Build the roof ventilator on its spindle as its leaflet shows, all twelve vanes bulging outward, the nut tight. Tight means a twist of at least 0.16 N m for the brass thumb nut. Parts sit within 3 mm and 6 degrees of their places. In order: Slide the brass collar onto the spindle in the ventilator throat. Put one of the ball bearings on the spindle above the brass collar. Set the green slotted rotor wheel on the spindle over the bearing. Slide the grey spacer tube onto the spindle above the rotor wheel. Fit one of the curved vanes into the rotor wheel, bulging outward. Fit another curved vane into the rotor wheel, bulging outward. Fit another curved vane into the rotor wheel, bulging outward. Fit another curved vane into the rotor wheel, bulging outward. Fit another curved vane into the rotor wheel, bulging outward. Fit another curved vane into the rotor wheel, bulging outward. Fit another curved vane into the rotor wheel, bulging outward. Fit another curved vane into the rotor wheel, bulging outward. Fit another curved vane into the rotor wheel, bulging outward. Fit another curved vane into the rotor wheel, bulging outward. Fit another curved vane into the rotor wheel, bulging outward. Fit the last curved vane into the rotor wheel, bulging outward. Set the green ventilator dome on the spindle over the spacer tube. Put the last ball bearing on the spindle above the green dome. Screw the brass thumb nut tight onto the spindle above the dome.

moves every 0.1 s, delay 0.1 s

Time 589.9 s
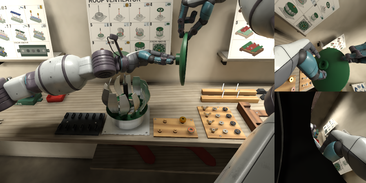C533 R542545410474597502406475525000t524548652i525568654m509556579e568538304 L531569411595501469470475408038t521482653i521402654m509445593e361591393

L506499500497506503500
L510500498498503502500
L512499496
L511500496e511496502
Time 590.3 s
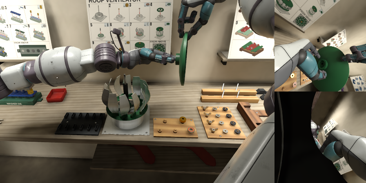C533 R542545410474597503406475525000t524548652i525568654m509556579e568538304 L533568410592503461463470412038t521482653i521402654m509445593e362581394

L507499497e506496501
Rt500520492i504479491 Le502498500
hold
Li500500501
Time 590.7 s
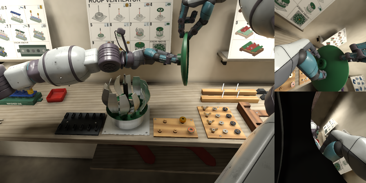C533 R542545410475597502406475525000t524548652i525568654m509556579e568538304 L536568409592503461463469412038t521482653i521402654m509445593e364580395

hold
L501500500500499501500
Rt499520493 L502500499501497501500i501500500
L502500499501495501500
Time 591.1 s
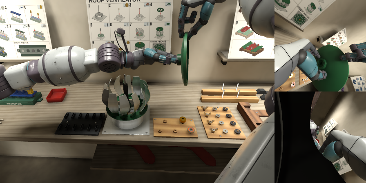C533 R542545410475597502406475525000t524548652i525568654m509556579e568538304 L536569410592503461464469412039t521483653i521402655m509445593e364580395

L502500499501495501500
hold
hold
hold
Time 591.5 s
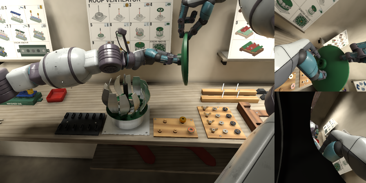C533 R542545410475597502406475525000t524548653i525568654m509556579e568538304 L537569410594505467470470410039t521483653i522402655m509445593e366583395

hold
Li499500499
hold
Rt499520492i504478491
Li500499500
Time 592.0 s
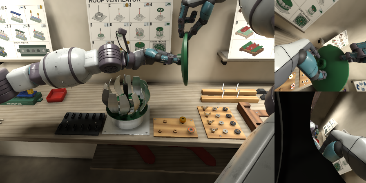C533 R542545410475597502406475525000t524548653i525568654m509556579e568538304 L537569409594505467470470410038t521483653i521402654m509445593e366583395

hold
hold
L502501498498495500500i500500501
L503501496497490499500
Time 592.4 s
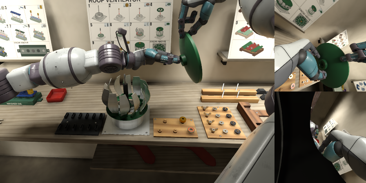C533 R542545410475597502406475525000t520549652i529567655m509556579e568538304 L537569410594505467470470409039t521483653i521401654m509445593e366583395

L504503495497487498500
Rt506518493 L504502497497487498500i501501500e518530497
L503501498498492498500e514522497
hold
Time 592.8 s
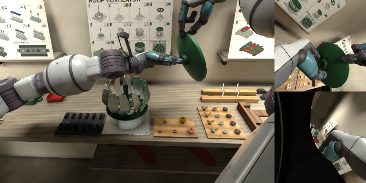C533 R542545410475597503406475525000t518550651i529567655m509556579e568538304 L538569409599502483485466407039t521483653i521402655m509445593e372593394

Rt508517494
L500500500500500500500
Rt509516494i499482491
Rt509513496i499484493
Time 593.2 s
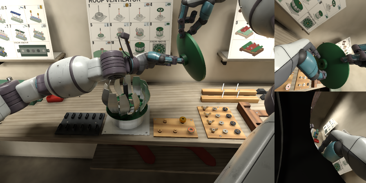C533 R542545410475597503406475525000t518550651i529567655m509556579e568538304 L538569409599502484486466407038t521483653i522402655m509445593e373596393

Rt509511497i499486494
Rt510510497i501488495
Rt509510497i500490496
Rt508510497i501491497
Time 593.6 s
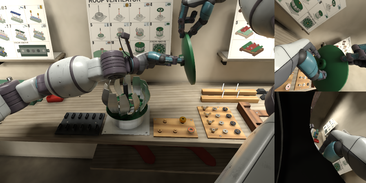C533 R542545410475597503406475525000t521547652i525567654m509556579e568538304 L539569409599502484486466407038t521483653i522402655m509445593e373596394

Rt506510497
Rt505509497i501492497
Rt504509497
hold
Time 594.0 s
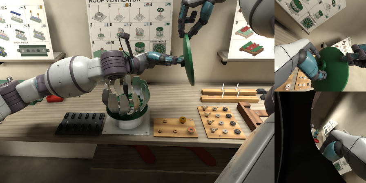C533 R542545410474597503406475525000t523547653i525568654m509556579e568538304 L539569409599502484486466407038t521483653i522402655m509445593e373596393

L501501499500502499500e501506499
L502503499500504499500e501510498
Ri501493498 L501503499499503499500t500499500
Rt503509498 L500500500
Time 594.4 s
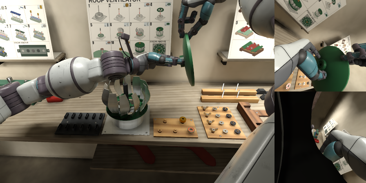C533 R542545410474597502406475525000t523547653i525568654m509556579e568538304 L539570408598501481482466408038t521483653i522402655m509445593e373598393

hold
hold
Lt500498500i499502500
Lt500495500i500505500
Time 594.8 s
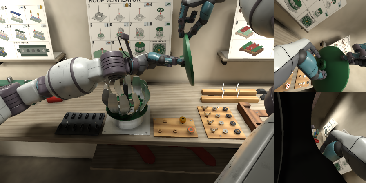C533 R542545410474597503406475525000t523547653i525569655m509556579e568538304 L539570408598500481482465408038t521482653i522402655m509445593e373599393

Li500505500
Lt500496500i500506500
Lt500496500i500506500
Rt502508497i501491497 Li501506500
